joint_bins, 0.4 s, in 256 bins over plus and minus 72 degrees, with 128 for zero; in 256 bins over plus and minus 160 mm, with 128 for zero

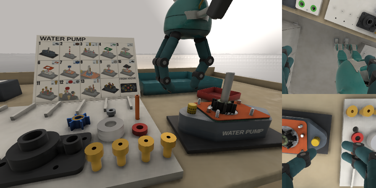R joints 85 80 -60 125 101 -92 -10, 369 -242 130, -1 0 -100, 24 97 0, 45, tips 0 -31 145, 12 31 147, -12 31 147. L joints 138 85 -82 101 -51 115 -37, 344 276 397, 0 0 -100, 0 -100 0, 126, tips 0 75 145, 12 -74 147, -12 -74 147. Torso joints 472. Base. Head -29 18. Camera 189 -45 187, 83 -45 -31, -48 -88 0

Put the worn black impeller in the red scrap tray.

118 143 135 133 130 131 56 90 128 128 128 128 128 128 128 128 128 128 128 128 128 128 128 128 255 128 128 128 128 128 128 128 128 128 128 128 128 128 128 128
